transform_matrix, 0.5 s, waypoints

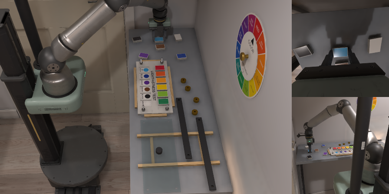R 530 339 18, 0 0 -100, 100 3 0, 47. Base. Camera 406 -1027 1103, 3 66 -75, 100 -4 0
matrix: -0.030 1.000 0.001 0.530 1.000 0.030 -0.003 0.339 -0.003 0.001 -1.000 0.018; gripper: 0.047
base: 0.000 0.000 0.000

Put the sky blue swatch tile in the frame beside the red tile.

matrix: -0.030 1.000 0.001 0.521 1.000 0.030 -0.003 0.316 -0.003 0.001 -1.000 0.075; gripper: 0.037
